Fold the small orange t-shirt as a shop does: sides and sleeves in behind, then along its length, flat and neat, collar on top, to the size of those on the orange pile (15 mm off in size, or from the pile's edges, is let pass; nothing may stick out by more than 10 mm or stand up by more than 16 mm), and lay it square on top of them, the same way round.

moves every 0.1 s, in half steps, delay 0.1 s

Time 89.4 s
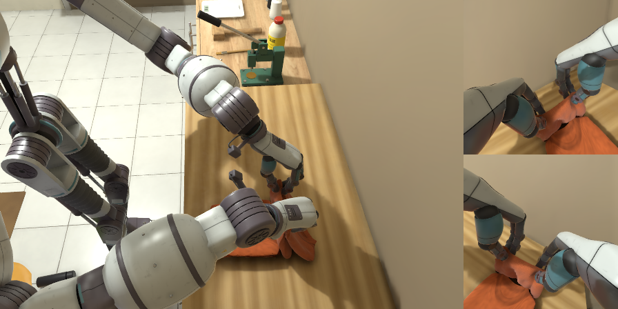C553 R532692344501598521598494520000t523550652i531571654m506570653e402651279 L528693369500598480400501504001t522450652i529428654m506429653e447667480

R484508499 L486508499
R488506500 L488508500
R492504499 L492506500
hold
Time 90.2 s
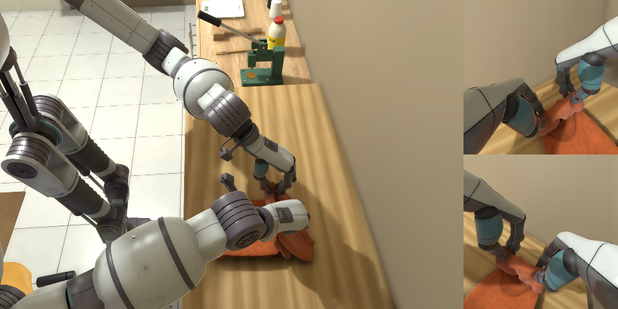C553 R528694343501598521598494520000t523550652i531571654m506570653e398651277 L524695369500598480400501505001t522450652i529428654m506429653e445670481

R482508499 L480506500
R480506498 L480506498
R478508498 L480510498
R478512498 L478510498
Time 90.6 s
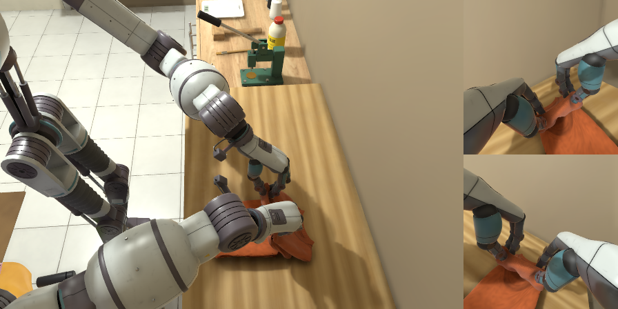C553 R524695343501598521598494520000t523550652i531571654m506570653e395650276 L520696369500598479400501505001t522450652i529428654m506429653e443671482

R476512500 L476512498
R476510500 L474512497
R476512498 L474510497e490508508
R476512498 L476512498
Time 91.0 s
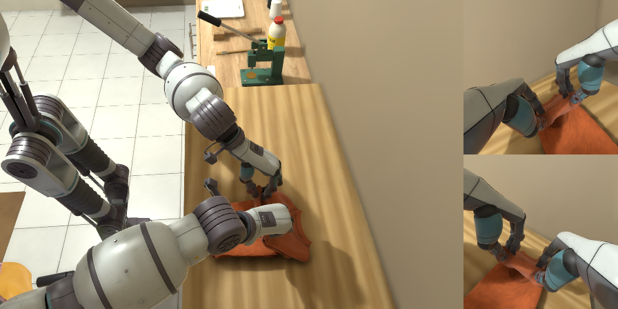C553 R519698343501598521598494520000t523550652i531571654m506570653e391649274 L515699368500598479400501505001t522450652i529428654m506429653e440674483

R476512500 L478514500
R476514500 L476514500
R476514498 L476512498
R478512498 L478512498
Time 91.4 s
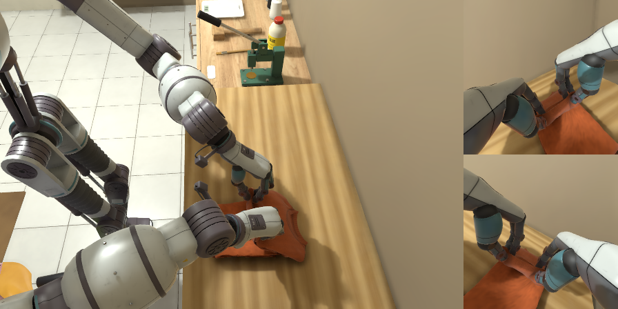C553 R514701342501598521598494520000t523550652i531571654m506570653e386648272 L509702368500598479400501505001t522450652i529428654m506429653e437676484

R480510498 L480512498
R482512499 L482512501
R484512497 L484510499
R486510499 L486510499
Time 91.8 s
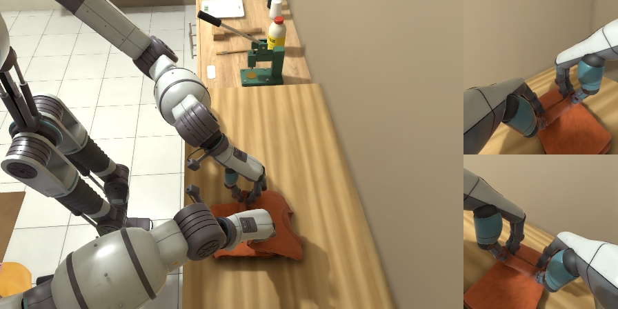C553 R510703342501598521598494520000t523550652i531571654m506570653e382647271 L505704368500598479400501505001t522450652i529428654m506429653e434678485

R492506500
hold
R500500500 L500500500
hold
hold
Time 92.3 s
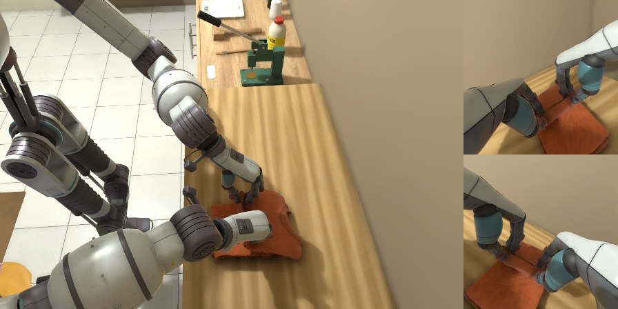C553 R508704342501598521598494520000t523550652i531571654m506570653e381646270 L504705368500598479400501505001t522450652i529428654m506429653e433679485

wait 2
R494502499 L494504499
R488506498 L490508500500500498500
R484508499 L486510499e495502505
R484506499 L482510499e495502505
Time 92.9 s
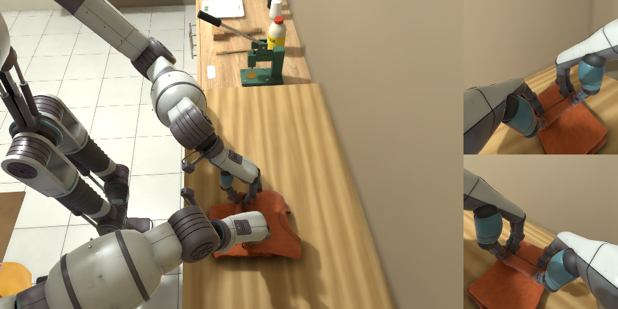C553 R507706342501598521598495520000t523550652i531571654m506570653e380646270 L502706368500598479400501505001t522450652i529428654m506429653e432680485

R482508499 L480510498
R480512498 L480512498
R480512498 L480510498
R480510498 L480510498
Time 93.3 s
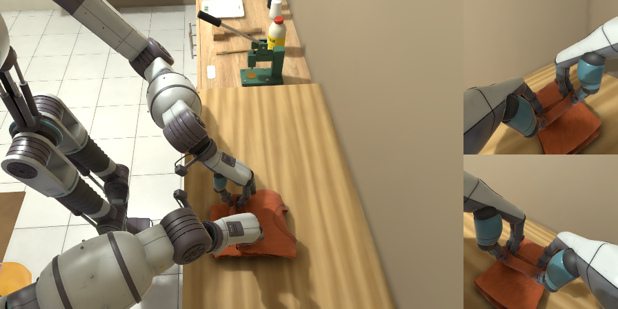C553 R503707341501598521598494520000t523550652i531571654m506570653e376645269 L498709367501598479400502505001t522450652i529428654m506429653e430681486

R478510498502500502500 L480512498
R480510498 L480512498
R482510499 L480510498
R482510499 L482510499
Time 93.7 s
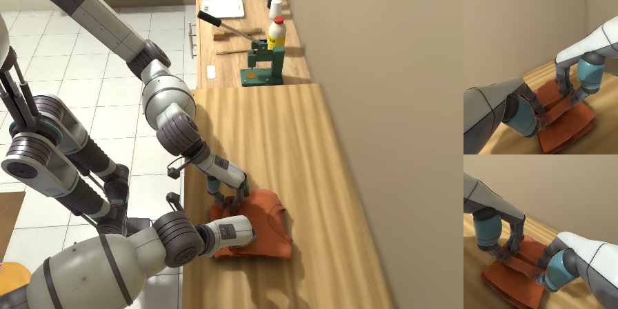C553 R499709341501598521598495520000t523550652i531571654m506570653e373643268 L494711367500598479400502505001t522450652i529428654m506429653e428683486

R484508499 L484508499
R486508499 L486508499
R492504499
hold
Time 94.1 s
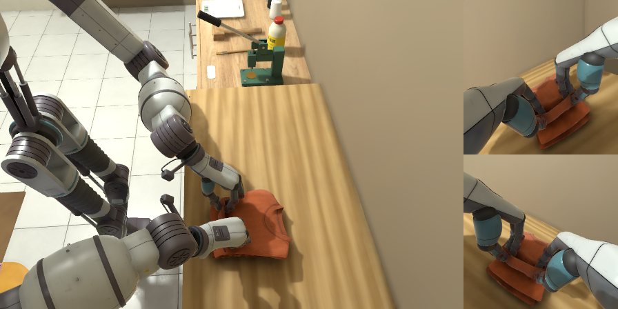C553 R495711341501598522598495520000t523550652i531571654m506570653e370643268 L491712367501598479400502505001t523450652i529428654m506429653e425684487

hold
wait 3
R500498500498498498500t502524490i498481493 L500500500t502476490i500519493
R500496500t501513495i499490496m500499499 L500498500500500502500t501487494i501511495m500501499
R498496500t500495500i499504499m500508500 L498496500t499505500i501497499m500493501
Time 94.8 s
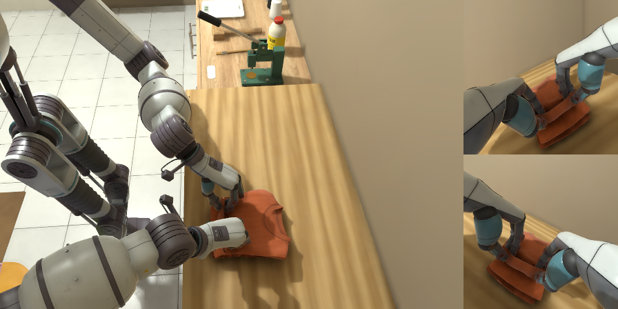C553 R495711341501598521598495521000t522550652i530571654m506570653e370642267 L491712367500598479400502505001t523450652i529428654m506429653e425684487

R496498499t499483501i500512500m500514501 L496498499t499517501i501488500m500488501
R494498499t499481502i500513501m500513501 L494498499t499518502i500487501m500488502
R494496499 L494498499t499514501i500490501m500491501e504498501
R494496501t500495500i500503500m500502500 L494496499t500505500i500497500m500494501e504498501
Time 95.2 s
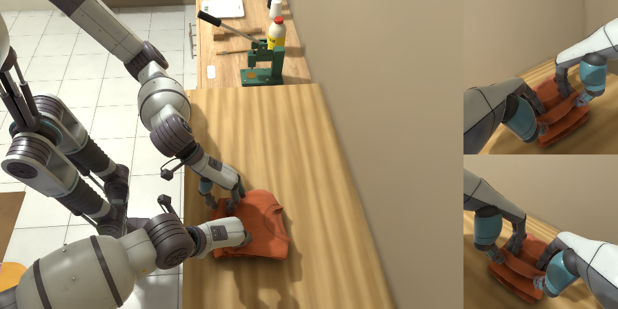C553 R494711341501598521598494521025t521536653i530581654m506582654e369641267 L490712367500598479400501505026t522464653i530418654m506418654e425684487

R494498501t500499500 L494496501e502500500
R494496499 L492494500t500499500i500501500m500500501
R492492499 L492494499m500502500
R492488499 L492490499
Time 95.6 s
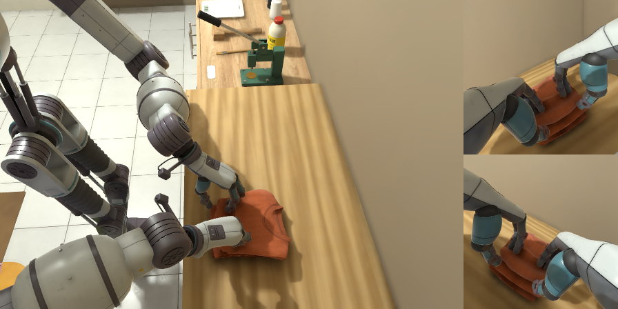C553 R493710341501598521598494521033t521531653i530584654m506585654e368640266 L488711367500598479400501505035t521469653i530415654m506413655e426684487

R494488501t500499500i500501500m500501500 L492488499t500501500i500499500m500500499
R494484501 L494482499
R496478501t500498500i500502500m500502500 L496476499t500503500i500497500m500498500
R498470500t500497500i500503500m500503500 L498470500t500503500i500497500m500498500
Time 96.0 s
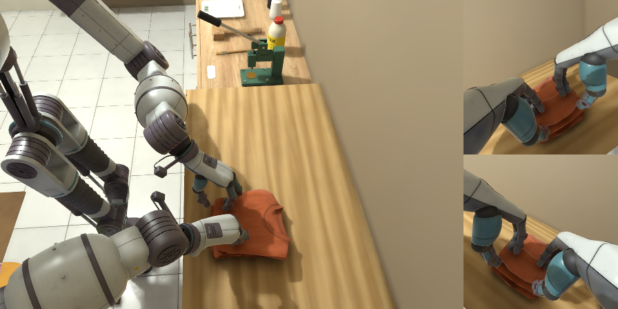C553 R491707341501598521598494521034t521531653i530585654m506585654e367638265 L487708366500598479400501505034t521469653i530415654m506414654e426684486

R500464500t500498500i500502500m500502500 L500466500
R502462500t500496500i500504500m500504500 L502462500t500504500i500496500m500496500e517488495
R504462501 L504460501e521486494
R504462501 L506460499e518486491
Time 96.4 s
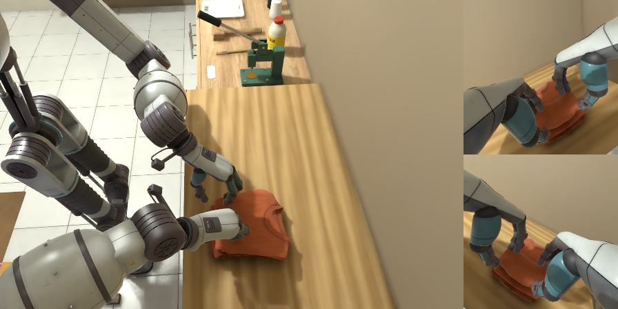C553 R491699341502598521598494521040t521528653i530588654m506588654e368633263 L487701367500598479400501505041t521473653i530411654m506411654e428683485

R506464501 L506464501e516490491
R508468500 L506468499e516490493
R506478501 L506478501
R504486501 L506484501
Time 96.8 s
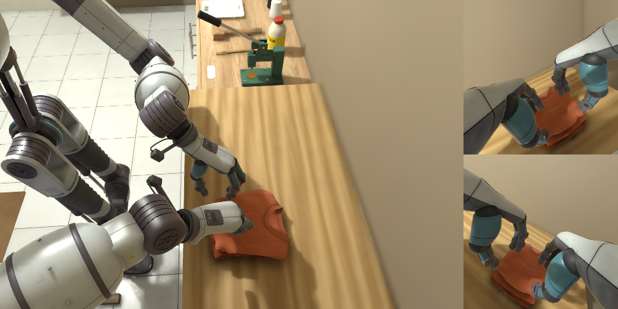C553 R492692341501598521598494521044t521526653i530591654m506591654e370629261 L488693367499598479400501505045t521475653i530409654m506409654e431681484

hold
R500500500 L500502500
hold
hold
hold
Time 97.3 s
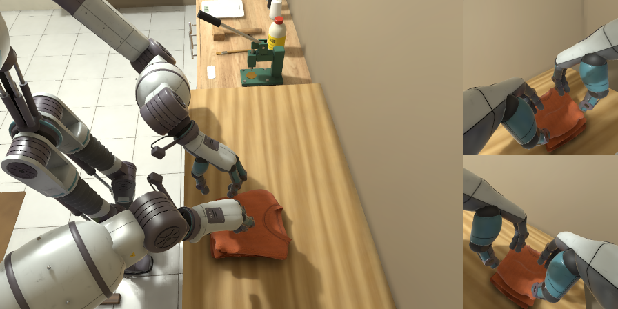C553 R493690341501598521598494521044t521526653i530591654m506591654e370628261 L489691367500598479400501505045t521475653i530409654m506409654e432680484

B504500500
B516500500
B528500500
B532500500
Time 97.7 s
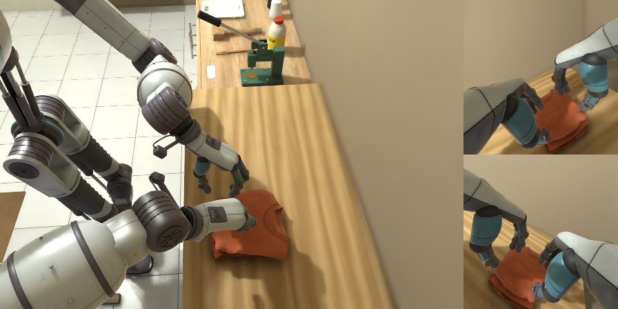C553 R495689341502598521598493521044t521526653i530591654m506591654e373628261 L491690367500598479400502505045t521475653i530409654m506409654e435680484

B524500500
hold
hold
hold
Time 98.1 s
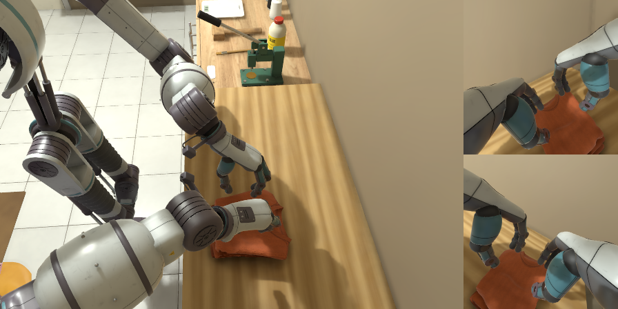C553 R507691342500598521598495521045t521526653i530591654m506591654e384628261 L503692368499598479400500505045t521475653i530409654m506409654e445680485

hold
hold
hold
hold
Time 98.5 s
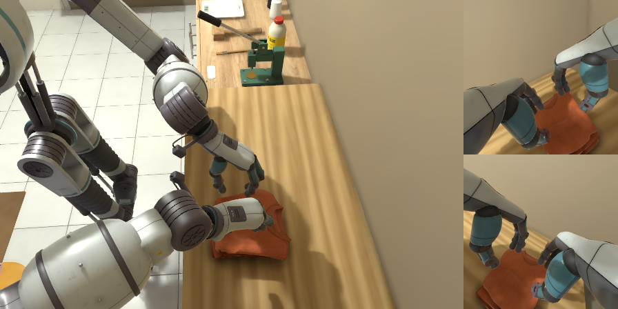C553 R505690341501598521598494521045t521526653i530591654m506591654e382628261 L500691367500598479400501505045t521475653i530409654m506409654e444680484

hold
hold
hold
R512502500499500506500 L512500502499500504500
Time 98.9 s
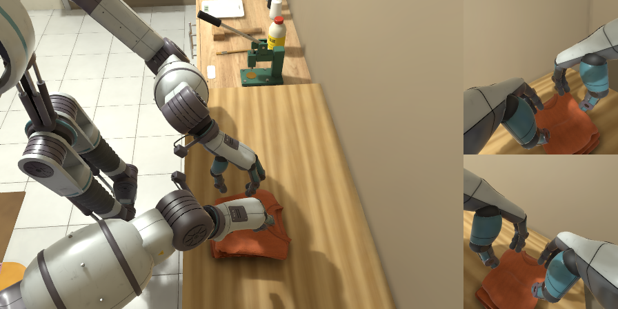C553 R504690341501598521598494521045t521526653i530591654m506591654e382628261 L500691367500598479400501506045t521475653i530409654m506409654e444680484

R522502500498502510500 L524500504500498510500
R529500499497502514500 L530500504499498514500
R529502499497502516500 L532500504499498516500
R533500500499504518500 L534500504499498516500
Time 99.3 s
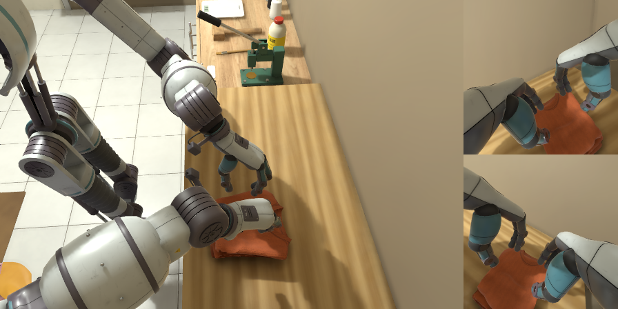C553 R509690342494598519598502520045t521526653i530591654m506591654e389629262 L505691368492597479400493504045t521475653i530409654m506409654e446679483

R535502498498504520500 L538500505501498518500
R539502499496504522500 L542502506500498520500
R543504500496504524500 L544504506500498522500
R543508500496504524500 L545508508500496524500e528476483
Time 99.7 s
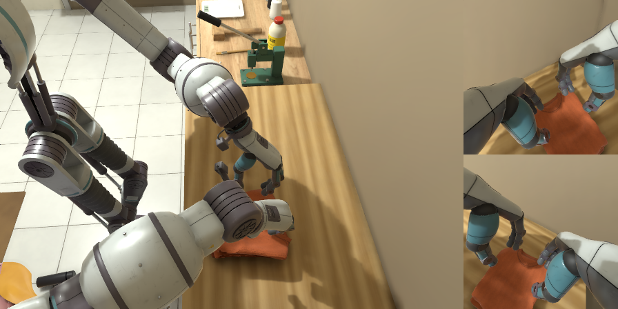C553 R516691342479596518597518517045t521526653i530591654m506591654e401636267 L513691369478595479402478503045t521475653i530409654m506409654e450676479

R543508500495502526500 L545508508500496524500e540464493
R542510502495502526500 L544510506500498524500e545458498
R544512502495504526500 L546510506500496524500e540462491
R543514500495504528500 L544512506500496524500e536462491
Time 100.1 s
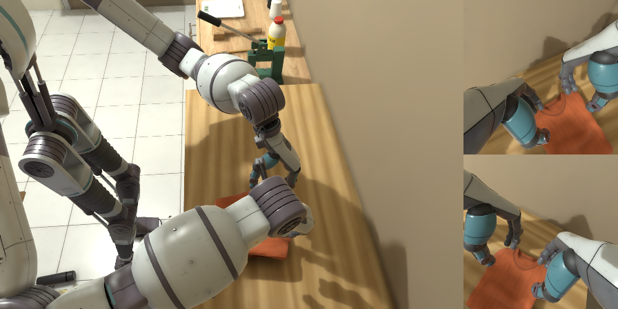C553 R523692342463591517593535515045t521526653i530591654m506591654e417643275 L520693370463590479407462501046t521475653i530409654m506409654e458669476

R541514499495504528500 L540514505500496524500e540454493
R539516499495504526500 L540516505500496524500e542450496
R536520501494504523500 L538520505498496524500e538452493
R534522502494504523500 L533520506498498524500e534454490
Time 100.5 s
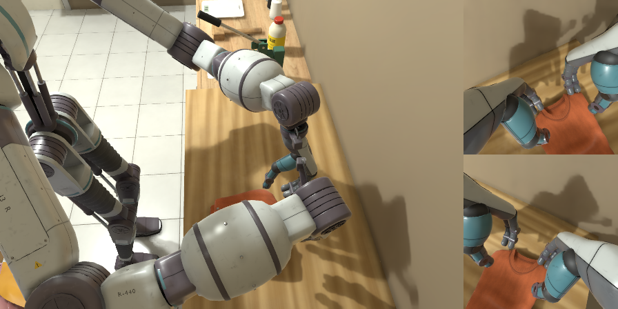C553 R532696342443581516582556511045t521526653i530591654m506591654e434647286 L530696372445580477418443498046t521475653i530409654m506409654e466659474

R534518502496502524500 L531516506500498522500e533452486
R531520500496502522500 L528520503500496520500e530456483
R527522499496502520500 L526522503499496518500e526458482
R522518500495502517500 L524518502499496516500e521462477
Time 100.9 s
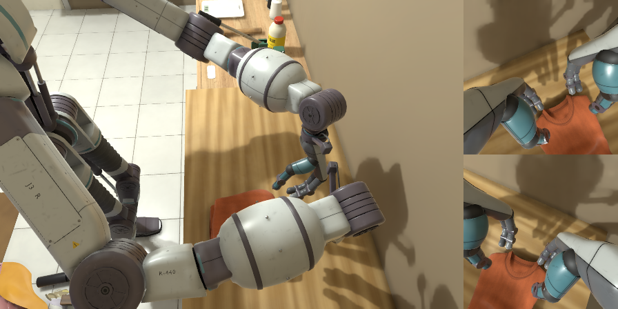C553 R539700342430570516571570507045t521526653i530591654m506591654e447648297 L535701373432569476429429497046t521475653i530409654m506409654e474649470

R520516502495502515500 L522514504499498514500e515468472
R516516501497502514500 L514516503500498512500e511476474
R512514500498502510500 L512512502500498508500e510478479
R508504500 L508504501501498504500
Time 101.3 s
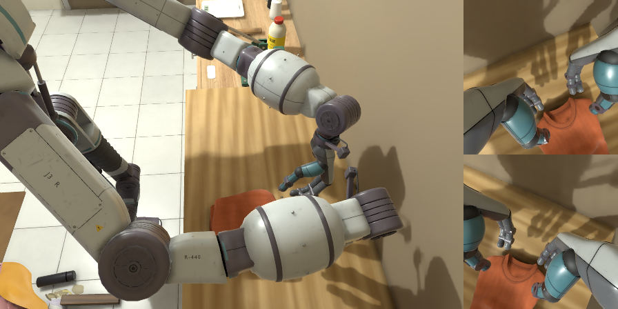C553 R542703342423562516563578505045t521526653i530591654m506591654e457647305 L539703373426562474437422496046t521475653i530409654m506409654e477641464

hold
hold
hold
R500506500t500501500i500499500m500499500 L500506500t500498500i500501500m500501500
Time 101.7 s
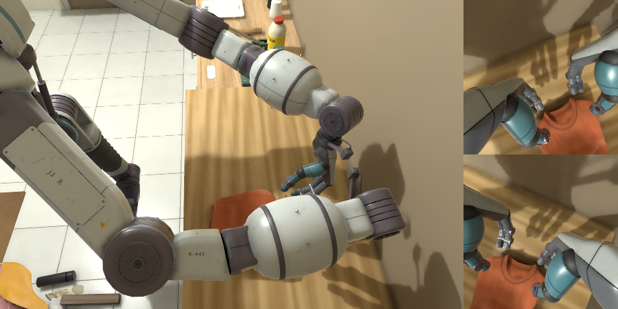C553 R543703342422560516562579504045t521526653i530591654m506591654e458646307 L540704373425560474439421495046t521475653i530409654m506409654e478639463

R498512500500500502500 L498512500t500497500e503496505
R498518500i500499500 L496518499t501493499i500504499m500502499e505496507
R498518502 L498518500t500500501i500500501m500500501e503496505
R496522501 L496524499t500497500i500502500m500501500e500500502
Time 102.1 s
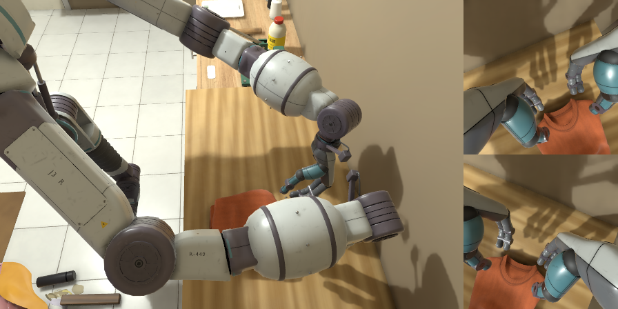C553 R543705342421560516561579504043t521526653i530590654m506590654e458647307 L539706373425560474438421495041t521471653i530411654m506410654e479639463

R496524501 L494526499t500503500i500499500e500500502
R496526501 L494526501t500502500e500502502
R496526501 L496524501i500499500
R496524501 L496526499e500500500
